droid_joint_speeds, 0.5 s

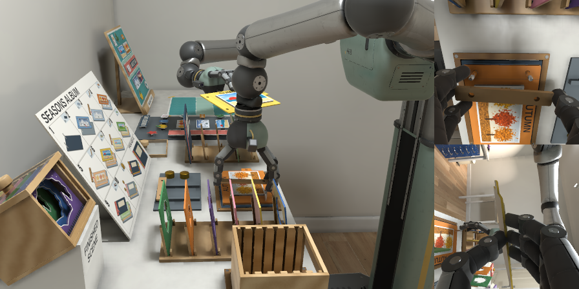R joints 66 33 -68 80 -67 66 25, 469 3 212, -54 84 0, 0 0 100, 0, tips 0 -8 144, 23 5 147, 0 5 146, -23 6 146. L joints 109 48 -118 114 -73 5 -32, 479 258 56, 0 1 -100, 99 -11 0, 115, tips 0 65 145, 23 -52 148, 0 -68 145, -23 -52 148. Torso joints 724. Base. Camera 628 1124 471, -9 -93 -35, -100 9 1

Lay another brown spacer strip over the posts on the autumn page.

[0.00, 0.00, 0.00, 0.00, 0.00, 0.00, 0.00, 1.00, 0.000, 0.000, 0.000, 0.000, -0.002, 0.000, 0.000, 0.000, 0.000, 0.000, 0.000, 0.000, -0.02, 0.03, 0.00, 0.04, 0.00, -0.02, 0.11, 0.21, 0.000, 0.000, 0.000, 0.000, 0.000, 0.000, 0.000, 0.000, 0.000, 0.000, 0.000, 0.000, 0.000, 0.000, 0.000, 0.000]
